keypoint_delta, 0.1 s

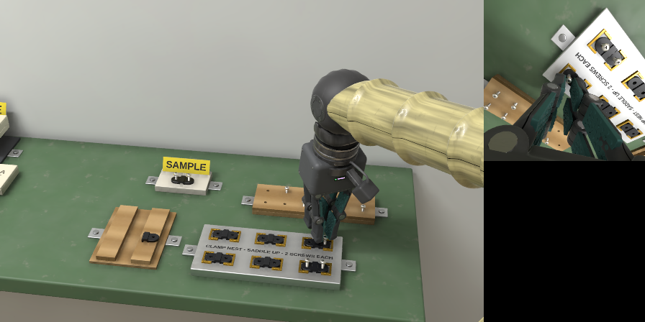R 123 686 901, -6 99 16, -95 0 -32, 10. Camera 1533, 0 54 84, 100 0 0

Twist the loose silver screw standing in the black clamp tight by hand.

R501500501485501504489501480
